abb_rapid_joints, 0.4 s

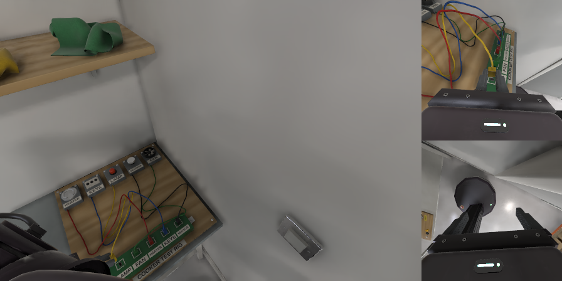R joints -60 3 2 137 -14 -77 16, 166 -217 105, 0 0 -100, 0 -100 0, 110. L joints 1 79 -114 91 73 14 -106, 165 396 81, 75 -36 -56, -35 -93 14, 17. Torso joints 945. Base. Head 23 46. Camera 125 35 795, 64 27 -71, 39 -92 0
T_ROB_R: MoveAbsJ [-59.5,3.4,1.8,136.6,-14.2,-76.7,15.9], vmax, fine, tool0;
T_ROB_R: g_MoveTo 110.0;
T_ROB_L: MoveAbsJ [0.7,78.8,-113.6,91.0,73.0,13.9,-105.9], vmax, fine, tool0;
T_ROB_L: g_MoveTo 16.7;
Set_torso [944.5];
Set_base [0.0,0.0,0.0];
Set_head [22.9,45.6];

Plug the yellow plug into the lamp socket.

T_ROB_L: MoveAbsJ [-7.8,67.5,-107.2,74.1,82.7,18.6,-109.1], vmax, fine, tool0;
T_ROB_L: g_MoveTo 0.0;
Set_base [-0.2,-0.2,0.0];
